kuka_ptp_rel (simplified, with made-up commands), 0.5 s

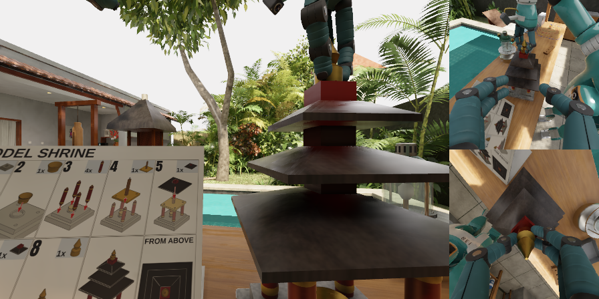R joints 122 75 -77 105 -58 103 -61, 381 -214 1201, -1 0 -100, 52 -85 0, 19, tips 0 -17 144, 12 19 146, -12 18 146. L joints 84 53 -25 100 -58 79 -112, 402 26 1280, -8 -85 -53, -100 9 0, 50, tips 0 34 145, 12 -33 147, -12 -33 147. Torso joints 481. Base. Head -18 0. Camera 194 -28 1109, 95 -31 0, -31 -95 0

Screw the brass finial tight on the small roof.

R: PTP_REL {A1 7.86, A2 0.50, A3 -10.21, A4 -0.22, A5 2.34, A6 -3.74, A7 60.85}
R: GRIP(3.8)
L: PTP_REL {A1 0.33, A2 0.14, A3 0.15, A4 0.16, A5 0.05, A6 0.03, A7 0.22}
L: GRIP(50.0)
SET_torso({t1 -1.1})
